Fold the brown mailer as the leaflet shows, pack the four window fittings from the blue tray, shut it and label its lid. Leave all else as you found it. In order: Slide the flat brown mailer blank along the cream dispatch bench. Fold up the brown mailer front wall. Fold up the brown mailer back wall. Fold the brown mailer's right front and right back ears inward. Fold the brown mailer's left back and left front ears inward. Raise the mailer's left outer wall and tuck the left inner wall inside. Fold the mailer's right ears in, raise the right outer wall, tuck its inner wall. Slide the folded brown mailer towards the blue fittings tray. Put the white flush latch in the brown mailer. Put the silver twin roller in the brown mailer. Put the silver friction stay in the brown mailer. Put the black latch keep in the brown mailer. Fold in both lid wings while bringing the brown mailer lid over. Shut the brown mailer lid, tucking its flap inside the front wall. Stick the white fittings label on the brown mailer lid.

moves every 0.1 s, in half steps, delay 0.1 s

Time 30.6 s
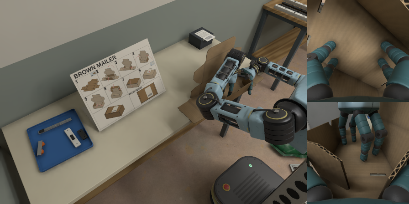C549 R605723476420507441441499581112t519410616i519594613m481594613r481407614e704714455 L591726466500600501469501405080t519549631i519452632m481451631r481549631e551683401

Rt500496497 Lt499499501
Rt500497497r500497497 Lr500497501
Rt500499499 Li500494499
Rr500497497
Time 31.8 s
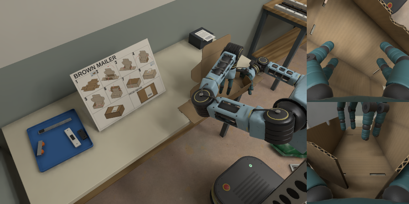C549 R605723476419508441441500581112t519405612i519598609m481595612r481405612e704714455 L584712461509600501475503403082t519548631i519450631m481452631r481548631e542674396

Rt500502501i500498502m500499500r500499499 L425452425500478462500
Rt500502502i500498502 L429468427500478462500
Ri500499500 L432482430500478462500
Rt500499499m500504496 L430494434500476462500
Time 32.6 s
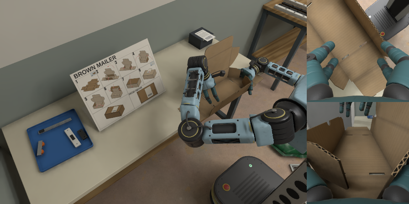C549 R605723476419508441441500581112t519407614i519591615m481595612r481403611e704714455 L562707440549587510504509400082t519549631i519451631m481452631r481548631e529678361

Rt500499499r500502502 L416526463501476460500
Ri500504496 L416530472501476460500
Ri500505496r500502502 L417534481500476462500
Rt500499499i500505495 L424538494500476462500
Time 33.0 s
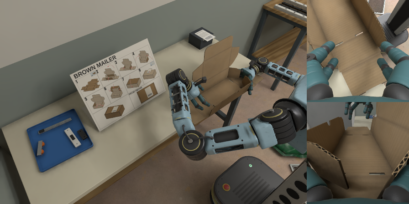C549 R605723476419508441441500581112t519406613i519594613m481594613r481405612e704714455 L548711435566573518519507402082t519549631i519451631m481452631r481548631e529680351

Ri500504496m500505495 L430542507501476463500
Rr500502502 L444544519503478465500
Rt500499498i500498502r500502501 L455544528503480468500
Ri500496504 L472534526499484476500
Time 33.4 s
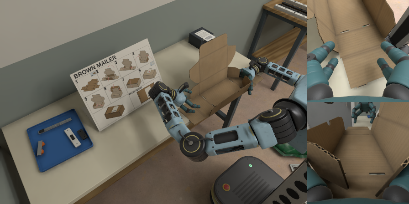C549 R605723476420508441441500581112t519407614i519599608m481597610r481406613e704714455 L538717437577558528532502405082t519549631i519451631m481452631r481548631e531684354

Rt500498498i500495504r500502501 L487520518
Ri500496503m500500499
Rt500494495i500497502m500499501r500498498 L500502503500498500500
Rt500496496r500496497
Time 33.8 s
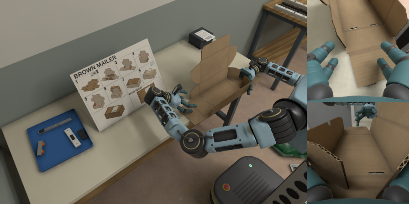C549 R605723476419508441441500581112t519405613i519592615m481595613r481410616e704714455 L536720440579553531536500407082t519549631i519451631m481452631r481548631e532685357

Rt500497497i500502498m500502498r500496496
Rr500496496
Rt500499500i500501499m500499501r500500499
Rt500506505i500492506m500493506r500504504 L517498501500502500500
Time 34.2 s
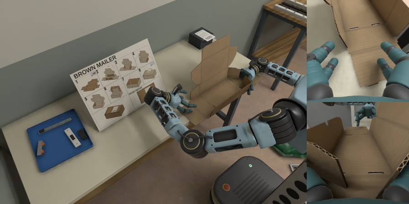C549 R605723476419508441441500581112t519403610i519592614m481596612r481409615e704714455 L536720440579553531537500407082t519549631i519451631m481452631r481548631e532685357

Rt500507507r500503503 L540498501501506499500e500500492
Rm500495505 L564500490502514496500
Rt500504503m500499501r500504503 L577500472502526493500
Ri500493506 L581502460502534490500
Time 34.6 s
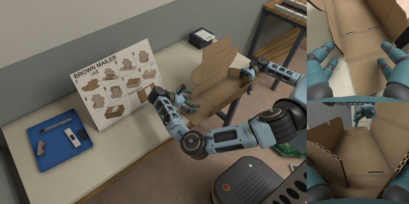C549 R605723476420508441441500581112t519407614i519589617m481591616r481410617e704714455 L544720439581552526531500405082t519549631i519450631m481452631r481548631e532686355

L576502459502536487500
L558500465502522490500
Rr500504503 L531500469500500497500i500503501
L508498468500480503500
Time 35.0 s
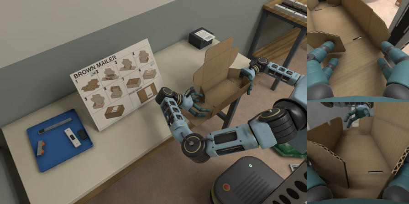C549 R605723476420507441441500581112t519410616i519588619m481590617r481411617e704714455 L554720433587548515518500402083t519549631i519449631m481452631r481548631e533688352

Ri500496503 L494498464498466507500i500504501
Rm500501499 L491498464497458508500
Ri500495503 L491498467497454508500
Rt500499500 L498498474497454506500
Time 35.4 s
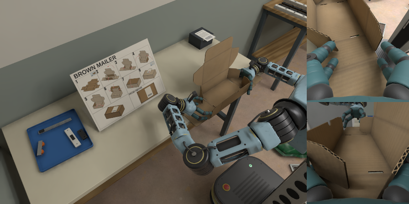C549 R605723476420508441441500581112t519410616i519588618m481590616r481411617e704714455 L553720427579552533539500408080t519549631i519452631m481452631r481548631e533682337

Rm500501499 L505498485498454504500i500501500
Rt500499500i500497502m500502498r500502502 L510498490499454501500i500499500
Rt500502501i500496503r500503503 L513498493500452500500
Rt500503502 L507500502501454499500
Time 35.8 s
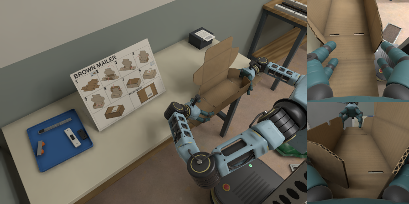C549 R605723476420508441441500580112t519407615i519588618m481592615r481410617e704714455 L554720426565553554564500423080t519549631i519452632m481452631r481548631e534672325

Rm500501499r500504503 L497500514501456499500
Rt500501501r500505504 L486500532501468499500
Ri500495504 L477500549501484499500
Rr500504503 L488500555503506497500
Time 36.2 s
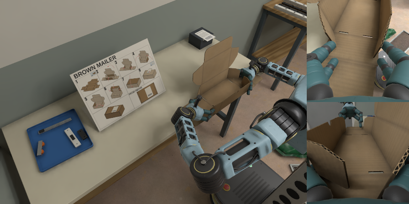C549 R605723475420508441441500581112t519408615i519588618m481592615r481411618e704714455 L552720430556553564576500435081t519550631i519452632m481452631r481548631e534669323

Ri500494504 L510500548504524496500t499499501
Ri500493505r500503502 L537500542507530493500e496564561
L558502545510526490500t499498501
L568502549512518489500
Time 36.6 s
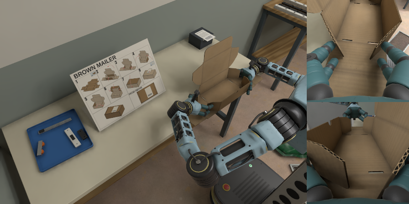C549 R605723476419508442441500581112t519408615i519588618m481592615r481411618e704714455 L555720438566548558566499425082t518550631i519452631m481452631r481548631e534681332

L572502554513512488500
Rm500500501 L572502554512508486500t501499500
L570502552510506488500t501499500
Ri500494504 L555502539507504490500
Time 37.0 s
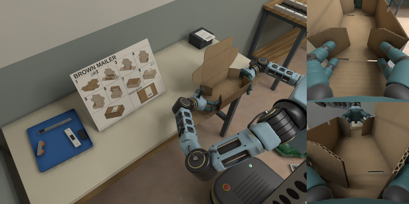C549 R605723476419508442441500581112t519408615i519588618m481593614r481411618e704714455 L567720446573539556561500421079t518547631i519452631m481452631r481548631e536689340

L533502524i500499500
Ri500495504m500498501 L514500509503500497500t501501500i500498499
hold
Lt500502499
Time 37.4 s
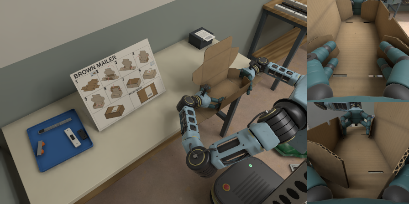C549 R605723476419508441441500581112t519408615i519588618m481591616r481411618e704714455 L571721449574536556561500420078t519547632i519452631m481452631r481548631e537692342

Ri500493505m500501499
L496500496499500501500t500502499
L477498481497500506500t500503500i500498500
L452496463493500510500
L426492441492502515500i500497500
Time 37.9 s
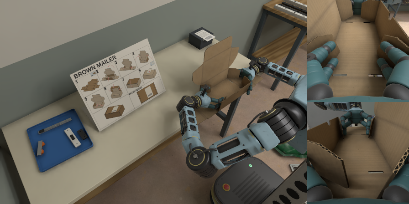C549 R605723476419508441441500581112t519408615i519588618m481592615r481411618e704714455 L569720448574537556561500420080t519549631i519452631m481452631r481548631e536690341

L412486426495504521500
L419472419506510527500
L435460421519516529500t500499500i500501500
L452456430527520529500
